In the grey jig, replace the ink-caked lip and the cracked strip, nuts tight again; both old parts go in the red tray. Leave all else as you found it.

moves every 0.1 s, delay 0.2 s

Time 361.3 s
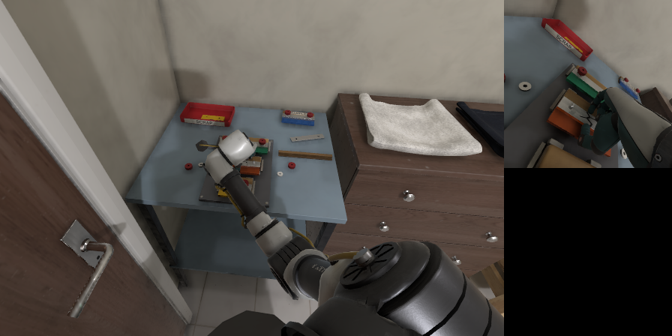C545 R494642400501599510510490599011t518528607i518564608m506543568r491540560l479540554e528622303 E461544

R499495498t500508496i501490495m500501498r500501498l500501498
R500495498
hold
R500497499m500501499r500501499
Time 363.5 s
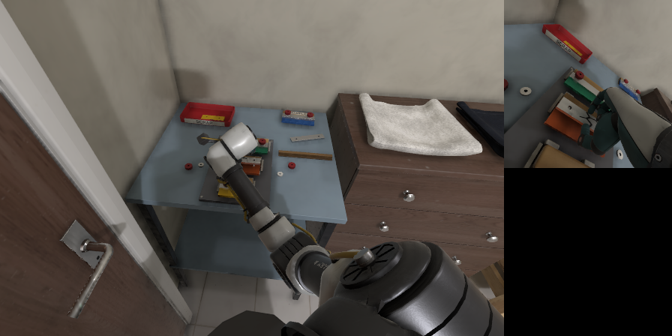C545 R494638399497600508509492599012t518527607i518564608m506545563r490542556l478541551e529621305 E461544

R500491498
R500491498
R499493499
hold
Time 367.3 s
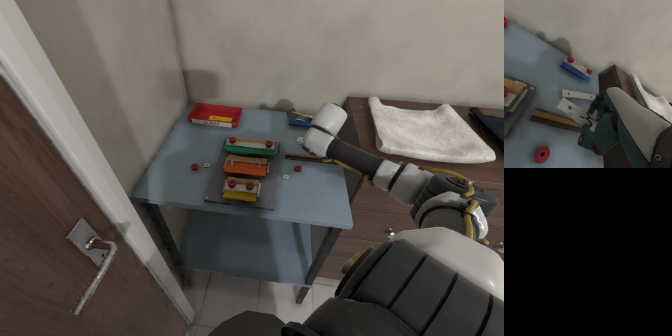C545 R561630413501600509537491592012t517528607i517564608m506545563r490543556l478541551e592583313 E461544

B521474565
B523472571
B524470575
B524470576
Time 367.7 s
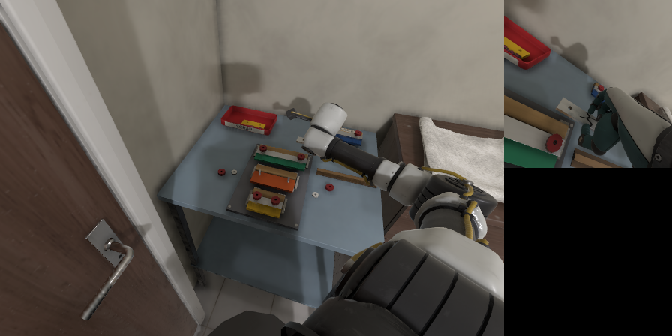C545 R560630413501600509537491592012t517528607i517564608m506545563r490543556l478541551e592583310 E461544

B524471575
B523472571
B520475564
B518477559
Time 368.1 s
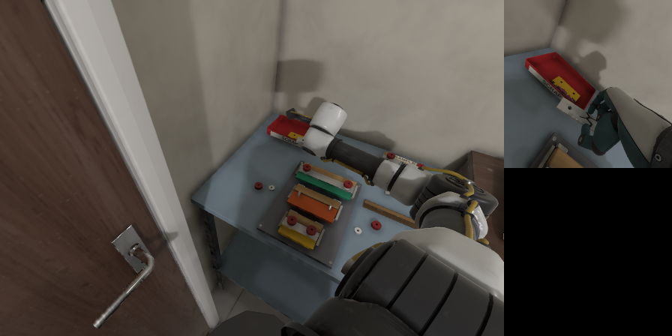C545 R560631412501600509537491592012t517528607i517564608m506545563r490543556l478541551e592583309 E461544

R500497498501500500500 B515481549
B511485537
R500497497 B507490525
B503495512
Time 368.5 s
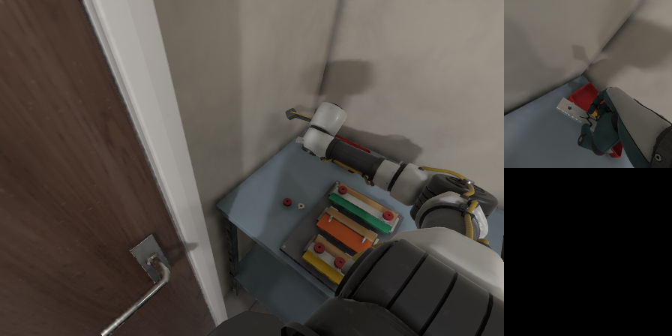C546 R560631412502600509537491592012t517528607i517564608m506545563r490543556l478541551e592583310 E461544

hold
hold
hold
hold
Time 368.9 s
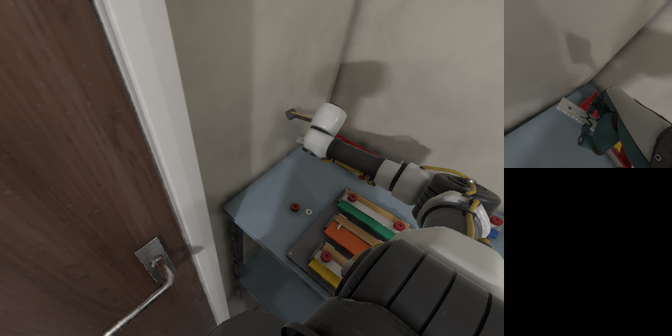C545 R560630412502600510537490592012t517528607i517564608m506545563r490543556l478541551e592582313 E461544

hold
hold
hold
hold
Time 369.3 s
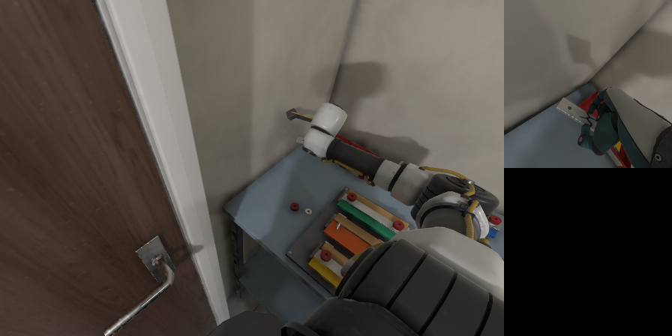C545 R560631412501600510537491592012t517528607i517564608m506545563r490543556l478541551e591583313 E461544

R504497500500502500500
R511496503500504500500
R520495508500507499500
R528494511500510499500
R534495513500513499500
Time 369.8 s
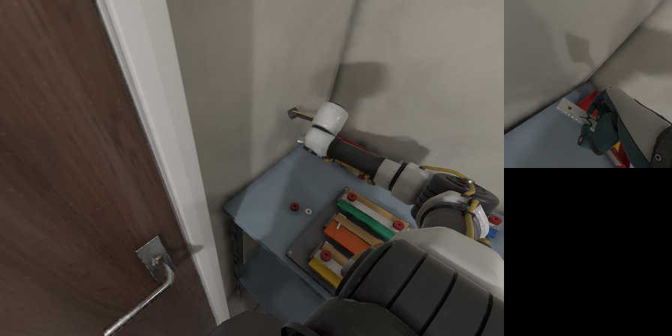C545 R563630413502600509540491591012t517528607i517564608m506545563r490543556l478541551e592582314 E461544

R539496515500514499500
R538500515500514499500
R537504513500513498500
R528508510500511499500
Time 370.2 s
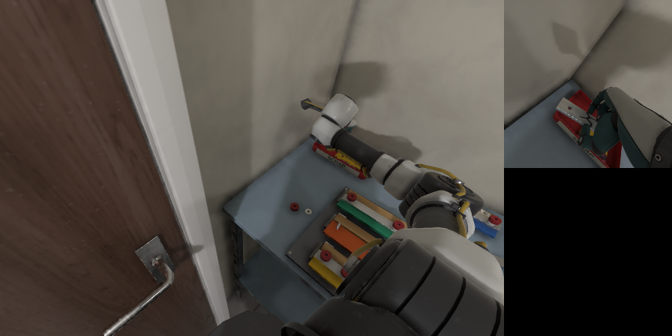C545 R577629419504600509555491583012t517528607i517564608m506545563r490543556l478541551e587585316 E461544

R518510506501507499500
R509509502501504499500
R504507500
hold
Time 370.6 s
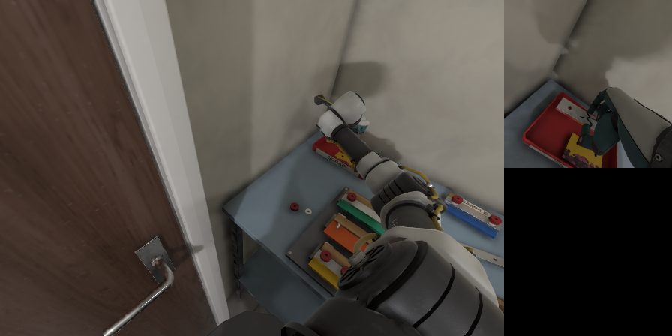C545 R590633424506600507567490573012t517528607i517564608m506545563r490543556l478541551e578591321 E461544

R500500498
hold
hold
R499497498
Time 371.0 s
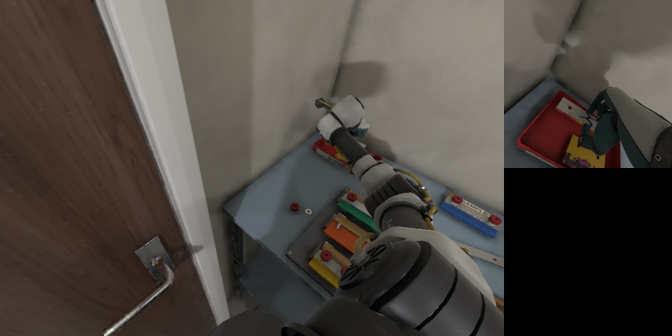C545 R591635425507599508568490572012t517528607i517564608m506545563r490543556l478541551e576592321 E461544

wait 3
R499501498500502500500
R498505497500503500500
R496511497500503499500
R497515497500502499500
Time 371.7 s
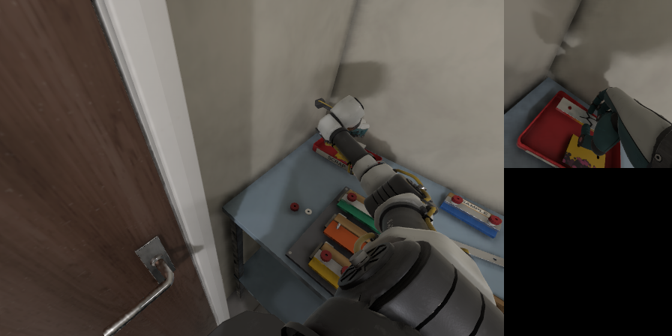C545 R591636425507599508569490572012t517528607i517564608m506545563r490543556l478541551e575592321 E461544

R498518497500502500500
R499516498
R499513498
R500509498t499506497i502492497
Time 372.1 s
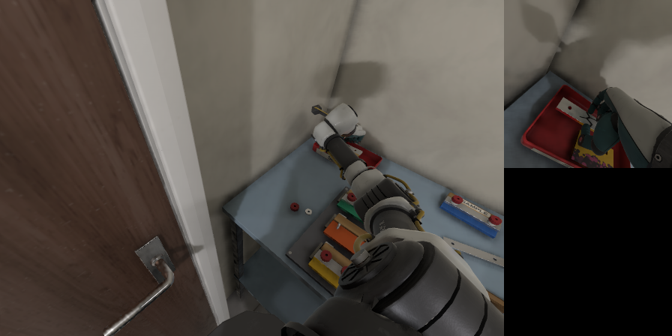C545 R590642424508599507572490569012t517528607i517564608m506545563r490543556l478541551e571596321 E461544

R500506498t500502499i501497499
R500505498t500498501i500501500
Rt500496501i499503499
Rt500493502i499505499
